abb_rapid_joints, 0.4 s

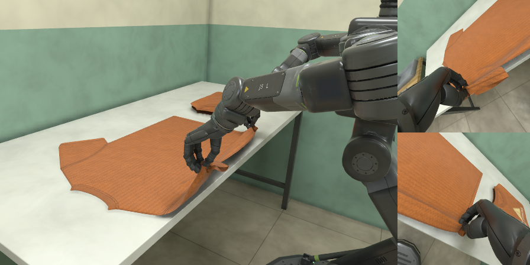R joints 83 37 -110 121 -142 74 -82, 398 -101 56, -10 0 -100, 100 0 -10, 0, tips 8 49 120, 20 55 125, 4 62 127, -12 52 122, -28 54 110. L joints 74 104 -96 134 52 -44 46, 305 398 118, -5 0 -100, -100 0 5, 0, tips 16 -49 120, 23 -60 125, 4 -57 124, -12 -53 122, -27 -56 109. Torso joints 322. Base. Camera -51 983 481, 50 -78 -37, -83 -55 3
T_ROB_R: MoveAbsJ [82.8,36.7,-109.7,121.0,-142.0,74.4,-82.0], vmax, fine, tool0;
T_ROB_R: g_MoveTo 0.0;
T_ROB_R: Set_thumb [8.4,49.4,119.8];
T_ROB_R: Set_index [19.9,54.9,124.8];
T_ROB_R: Set_middle [3.5,61.8,126.5];
T_ROB_R: Set_ring [-12.2,51.9,121.7];
T_ROB_R: Set_little [-28.1,53.8,109.5];
T_ROB_L: MoveAbsJ [74.4,104.2,-95.6,134.2,52.1,-44.3,45.8], vmax, fine, tool0;
T_ROB_L: g_MoveTo 0.0;
T_ROB_L: Set_thumb [16.4,-48.7,120.1];
T_ROB_L: Set_index [23.1,-59.7,125.5];
T_ROB_L: Set_middle [4.1,-56.7,123.7];
T_ROB_L: Set_ring [-12.4,-53.3,121.7];
T_ROB_L: Set_little [-27.4,-55.8,109.3];
Set_torso [322.3];
Set_base [0.0,0.0,0.0];

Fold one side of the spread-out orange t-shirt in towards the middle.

T_ROB_R: MoveAbsJ [84.9,36.5,-108.1,117.3,-134.6,72.2,-87.1], vmax, fine, tool0;
T_ROB_R: Set_thumb [19.2,72.7,107.1];
T_ROB_R: Set_index [19.8,37.3,116.6];
T_ROB_R: Set_middle [4.4,49.2,120.2];
T_ROB_R: Set_ring [-12.1,52.6,121.6];
T_ROB_R: Set_little [-28.0,54.3,109.5];
T_ROB_L: MoveAbsJ [76.9,96.4,-87.4,128.1,62.4,-53.3,41.1], vmax, fine, tool0;
T_ROB_L: Set_thumb [19.1,-70.6,107.1];
T_ROB_L: Set_index [20.2,-39.6,117.1];
T_ROB_L: Set_middle [4.5,-50.0,120.6];
T_ROB_L: Set_ring [-12.4,-53.2,121.7];
T_ROB_L: Set_little [-27.3,-55.8,109.4];
Set_base [0.0,-0.1,0.0];
